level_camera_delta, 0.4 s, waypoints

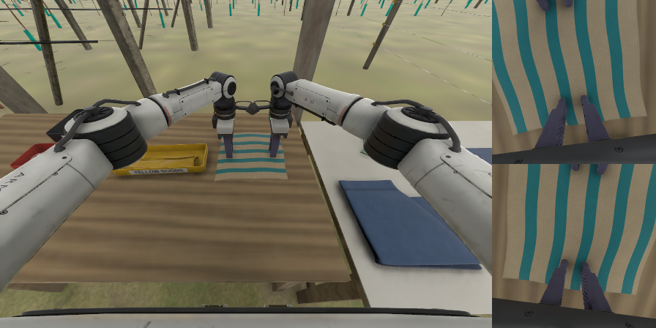R 106 457 469, 0 100 0, 0 0 100, 25. L -65 457 466, 0 100 0, 0 0 -100, 28. Base. Head 0 49. Camera 470, 0 75 66, 100 0 0

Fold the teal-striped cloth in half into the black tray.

R500502500500500500498 L500502500499500500495 B500500500 E500500
